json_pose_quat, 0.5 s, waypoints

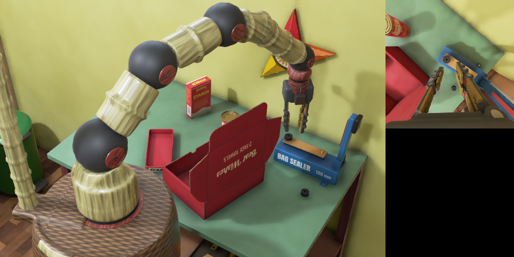R 648 -424 167, 4 -2 -100, 29 -96 3, 35. Base. Camera -898 -463 1425, 74 19 -64, 24 -97 -1
{"arm": {"position": [0.648, -0.424, 0.167], "rotation": [0.014, 0.989, 0.149, 0.019], "gripper": 0.035}, "base": [0.000, 0.000, 0.000]}

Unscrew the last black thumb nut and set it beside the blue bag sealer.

{"arm": {"position": [0.663, -0.411, 0.122], "rotation": [-0.006, 1.000, 0.000, -0.002]}}
